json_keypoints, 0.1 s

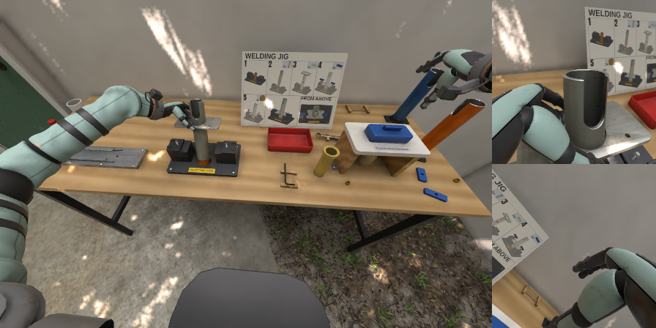R 559 -376 1146, 46 -12 -88, 88 -5 47, 79, tips 13 -7 104, 17 85 106, 3 85 105. L 595 217 984, -8 -74 -67, -99 -2 14, 48, tips 12 2 105, 12 -79 106, 5 -38 53. Base. Head 5 45. Camera 144 7 1353, 61 6 -79, 8 -100 -1
{"right": {"points": [503.9, -361.3, 1251.2, 515.8, -373.7, 1122.5, 603.2, -378.3, 1169.3], "thumb": [12.6, -6.7, 104.4], "index": [17.4, 85.0, 105.6], "middle": [3.4, 85.3, 105.3]}, "left": {"points": [604.8, 305.4, 1064.1, 561.4, 215.9, 988.8, 628.7, 217.3, 979.0], "thumb": [12.3, 2.1, 104.7], "index": [12.4, -79.4, 105.6], "middle": [5.3, -37.6, 52.6]}, "base": [0.0, 0.0, 0.000], "head": [0.080, 0.780]}

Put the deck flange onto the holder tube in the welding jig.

{"right": {"points": [503.9, -361.2, 1251.3, 515.5, -373.6, 1122.5, 603.3, -378.3, 1169.4], "thumb": [12.7, -6.7, 104.6], "index": [17.4, 84.6, 105.6], "middle": [3.4, 85.5, 105.3]}, "left": {"points": [584.1, 305.3, 1027.5, 554.8, 215.8, 948.5, 607.7, 216.8, 945.5], "thumb": [13.2, -12.1, 105.8], "index": [13.1, -65.7, 106.7]}, "head": [0.078, 0.783]}
